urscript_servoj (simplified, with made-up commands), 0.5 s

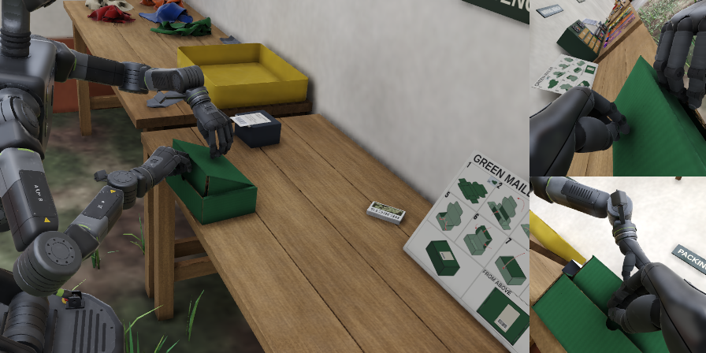R joints 35 60 -60 135 -32 -21 78, 413 -61 98, 59 52 -62, 36 51 78, 0, tips 15 43 124, 21 53 126, 4 49 125, -12 54 119, -27 53 109. L joints 72 31 -61 105 69 -55 -3, 515 -17 121, 19 -23 -96, -38 88 -28, 0, tips 15 -60 117, 24 -48 123, 4 -48 124, -13 -51 122, -27 -53 110. Torso joints 209. Base. Camera 296 -1419 851, 22 85 -49, 98 -20 9
right: servoj([0.6185, 1.0479, -1.0548, 2.3633, -0.5581, -0.3608, 1.3553])
right: rq_move(255)
right: set_thumb([0.015, 0.043, 0.124])
right: set_index([0.021, 0.053, 0.126])
right: set_middle([0.004, 0.049, 0.125])
right: set_ring([-0.012, 0.054, 0.119])
right: set_little([-0.027, 0.053, 0.109])
left: servoj([1.2516, 0.5486, -1.0666, 1.8269, 1.2072, -0.9629, -0.0493])
left: rq_move(255)
left: set_thumb([0.015, -0.060, 0.117])
left: set_index([0.024, -0.048, 0.123])
left: set_middle([0.004, -0.048, 0.124])
left: set_ring([-0.013, -0.051, 0.122])
left: set_little([-0.027, -0.053, 0.110])
set_torso([0.209])
set_base([0.000, 0.000, 0.0000])

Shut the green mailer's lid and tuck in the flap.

right: servoj([0.6072, 1.0524, -1.0437, 2.3699, -0.5672, -0.3585, 1.3582])
right: set_thumb([0.015, 0.045, 0.122])
right: set_index([0.021, 0.051, 0.125])
right: set_ring([-0.013, 0.057, 0.121])
left: servoj([1.2301, 0.5538, -1.0757, 1.8472, 1.1846, -0.9538, -0.0372])
left: set_thumb([0.014, -0.046, 0.124])
left: set_index([0.022, -0.053, 0.124])
left: set_middle([0.004, -0.050, 0.125])
left: set_ring([-0.013, -0.050, 0.122])
